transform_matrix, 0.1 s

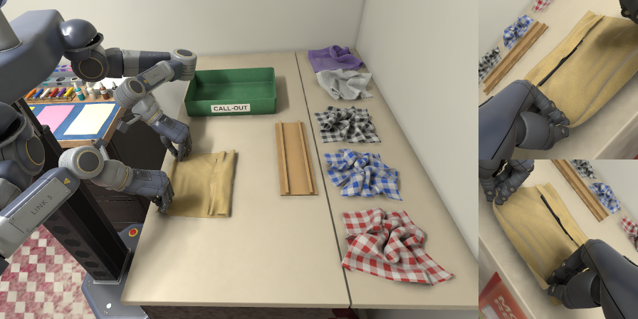R 332 -161 32, 0 0 -100, 91 41 0, 0, tips 15 41 125, 22 52 126, 5 49 125, -13 47 122, -28 49 109. L 348 25 16, 2 -1 -100, -97 26 -2, 0, tips 15 -40 125, 22 -50 126, 2 -48 125, -13 -47 122, -28 -49 109. Base. Camera 602 -637 641, -7 71 -70, 100 4 -7
right matrix: -0.413 0.911 -0.001 0.332 0.911 0.413 0.004 -0.161 0.005 0.001 -1.000 0.032; gripper: 0.000; thumb: 0.015 0.041 0.125; index: 0.022 0.052 0.126; middle: 0.005 0.049 0.125; ring: -0.013 0.047 0.122; little: -0.028 0.049 0.109
left matrix: -0.259 -0.966 0.018 0.348 -0.966 0.259 -0.008 0.025 0.004 -0.019 -1.000 0.016; gripper: 0.000; thumb: 0.015 -0.040 0.125; index: 0.022 -0.050 0.126; middle: 0.002 -0.048 0.125; ring: -0.013 -0.047 0.122; little: -0.028 -0.049 0.109
base: 0.000 0.000 0.000

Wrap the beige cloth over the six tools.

right matrix: -0.397 0.918 -0.003 0.333 0.918 0.397 0.005 -0.160 0.006 0.000 -1.000 0.035; thumb: 0.021 0.080 0.101; index: 0.019 0.027 0.114; middle: 0.005 0.041 0.120; little: -0.027 0.049 0.110
left matrix: -0.260 -0.965 0.019 0.348 -0.966 0.260 -0.008 0.025 0.002 -0.020 -1.000 0.019; thumb: 0.021 -0.080 0.102; index: 0.018 -0.027 0.114; middle: 0.005 -0.038 0.119; little: -0.027 -0.049 0.109
